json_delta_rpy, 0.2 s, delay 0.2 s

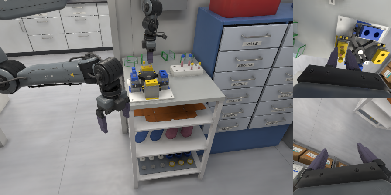R 463 14 176, 0 0 -100, 0 100 0, 94. L 186 517 153, -1 -1 -100, 78 -63 -1, 28. Base. Camera 915 -310 679, -54 60 -59, 74 67 -1

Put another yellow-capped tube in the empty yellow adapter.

{"left": {"position": {"x": 0.4, "y": 0.4, "z": 11.9}}}
